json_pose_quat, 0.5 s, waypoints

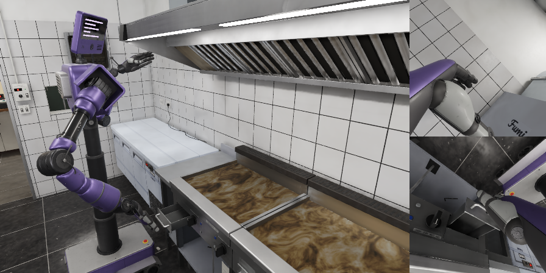R 309 -534 836, 99 16 -4, -9 30 -95, 51, tips 98 182 130, 47 251 169, 7 268 179, -31 253 171, -70 215 149. L 657 430 1793, 62 -77 15, -70 -63 -34, 168, tips 26 19 216, 37 -182 218, 7 -183 219, -22 -184 213, -49 -181 180. Camera -252 -1957 1845, 51 80 -32, 84 -55 -3
{"right": {"position": [0.309, -0.534, 0.836], "rotation": [0.591, -0.469, 0.549, -0.359], "gripper": 0.051, "thumb": [0.098, 0.182, 0.130], "index": [0.047, 0.251, 0.169], "middle": [0.007, 0.268, 0.179], "ring": [-0.031, 0.253, 0.171], "little": [-0.070, 0.215, 0.149]}, "left": {"position": [0.657, 0.430, 1.793], "rotation": [0.206, 0.529, -0.379, 0.731], "gripper": 0.168, "thumb": [0.026, 0.019, 0.216], "index": [0.037, -0.182, 0.218], "middle": [0.007, -0.183, 0.219], "ring": [-0.022, -0.184, 0.213], "little": [-0.049, -0.181, 0.180]}}

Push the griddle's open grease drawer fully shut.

{"right": {"position": [0.311, -0.533, 0.835], "rotation": [0.591, -0.470, 0.550, -0.358], "gripper": 0.052, "index": [0.047, 0.251, 0.170]}, "left": {"rotation": [0.207, 0.528, -0.379, 0.732]}}
